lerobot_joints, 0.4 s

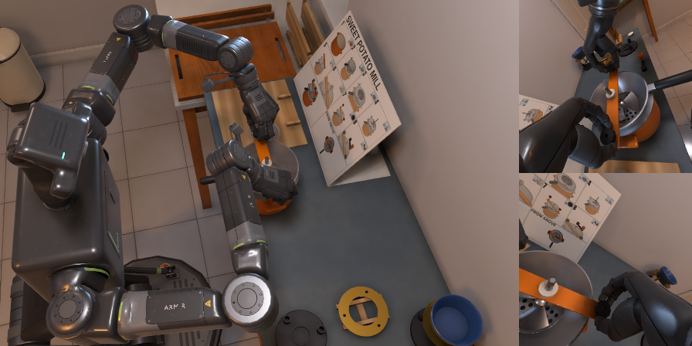R joints 102 13 -87 105 60 -98 97, 467 27 152, 4 0 -100, 99 -14 4, 21, tips 14 29 124, 24 65 125, 6 65 125, -10 41 57, -21 41 51. L joints 105 64 -92 105 113 -61 -26, 460 224 152, 1 -3 -100, -45 89 -3, 22, tips 16 -28 124, 24 -65 125, 7 -66 125, -10 -41 56, -22 -42 51. Torso joints 276. Base. Camera 306 -509 1182, 11 50 -86, 98 -20 1
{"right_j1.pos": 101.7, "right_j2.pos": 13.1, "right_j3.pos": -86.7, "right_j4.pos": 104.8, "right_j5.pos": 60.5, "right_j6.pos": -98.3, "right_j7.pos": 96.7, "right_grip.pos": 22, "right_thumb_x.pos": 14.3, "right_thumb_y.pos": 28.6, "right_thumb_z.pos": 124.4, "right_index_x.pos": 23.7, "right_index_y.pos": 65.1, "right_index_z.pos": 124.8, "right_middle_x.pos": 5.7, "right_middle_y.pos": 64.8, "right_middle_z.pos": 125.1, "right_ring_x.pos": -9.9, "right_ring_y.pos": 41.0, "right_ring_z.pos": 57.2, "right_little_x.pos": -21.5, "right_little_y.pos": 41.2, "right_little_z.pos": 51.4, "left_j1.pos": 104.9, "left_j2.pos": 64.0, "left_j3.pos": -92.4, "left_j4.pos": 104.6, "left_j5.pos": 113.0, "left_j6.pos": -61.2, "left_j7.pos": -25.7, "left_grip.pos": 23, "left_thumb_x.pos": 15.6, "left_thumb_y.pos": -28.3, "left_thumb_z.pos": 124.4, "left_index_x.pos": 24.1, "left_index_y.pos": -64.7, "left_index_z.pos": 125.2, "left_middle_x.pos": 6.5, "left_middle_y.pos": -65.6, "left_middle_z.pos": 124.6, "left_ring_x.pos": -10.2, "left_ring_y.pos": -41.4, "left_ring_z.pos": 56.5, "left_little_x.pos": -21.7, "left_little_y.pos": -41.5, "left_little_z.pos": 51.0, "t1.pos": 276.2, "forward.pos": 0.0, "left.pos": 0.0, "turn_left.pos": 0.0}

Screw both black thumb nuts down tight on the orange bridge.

{"right_j1.pos": 107.7, "right_j2.pos": 6.7, "right_j3.pos": -92.7, "right_j4.pos": 97.9, "right_j5.pos": 68.9, "right_j6.pos": -104.4, "right_j7.pos": 113.9, "right_grip.pos": 27, "right_thumb_x.pos": 14.0, "right_thumb_y.pos": 26.9, "right_thumb_z.pos": 124.5, "right_index_x.pos": 23.7, "right_index_y.pos": 67.7, "right_index_z.pos": 124.9, "right_middle_x.pos": 5.7, "right_middle_y.pos": 67.7, "right_middle_z.pos": 125.3, "right_ring_x.pos": -9.6, "right_ring_y.pos": 40.8, "right_ring_z.pos": 57.6, "right_little_x.pos": -20.9, "right_little_y.pos": 40.7, "right_little_z.pos": 51.7, "left_j1.pos": 101.5, "left_j2.pos": 59.6, "left_j3.pos": -88.5, "left_j4.pos": 95.9, "left_j5.pos": 123.4, "left_j6.pos": -70.8, "left_j7.pos": -48.2, "left_grip.pos": 27, "left_thumb_x.pos": 15.9, "left_thumb_y.pos": -26.8, "left_thumb_z.pos": 124.4, "left_index_x.pos": 24.1, "left_index_y.pos": -67.4, "left_index_z.pos": 124.7, "left_middle_x.pos": 6.5, "left_middle_y.pos": -68.2, "left_middle_z.pos": 124.7, "left_ring_x.pos": -9.1, "left_ring_y.pos": -40.3, "left_ring_z.pos": 56.5, "left_little_x.pos": -21.6, "left_little_y.pos": -40.7, "left_little_z.pos": 51.6, "t1.pos": 274.5, "forward.pos": 0.0, "left.pos": 0.0, "turn_left.pos": 0.0}
